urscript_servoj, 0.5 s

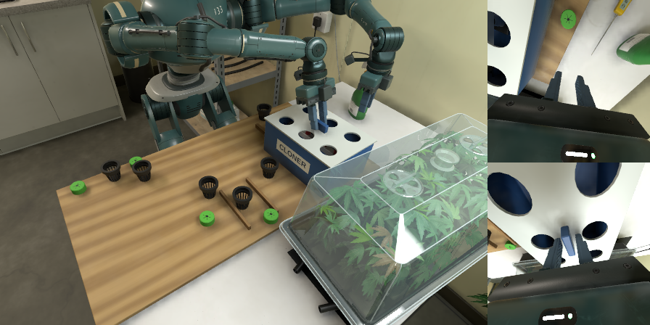R joints 104 -19 -106 58 -87 73 -107, 507 175 159, 34 3 -94, -7 100 1, 27. L joints 109 53 -112 81 -78 86 -138, 517 359 164, -2 1 -100, -28 96 2, 28. Torso joints 302. Base. Camera 1003 -400 681, -61 39 -68, 53 85 1
servoj([1.8067, -0.3340, -1.8526, 1.0037, -1.5263, 1.2770, -1.8612]) # right
rq_move(193) # right
servoj([1.8956, 0.9332, -1.9526, 1.4199, -1.3654, 1.5061, -2.4167]) # left
rq_move(191) # left
set_torso([0.302])
set_base([0.000, 0.000, 0.0000])

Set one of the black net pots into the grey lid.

rq_move(96) # right
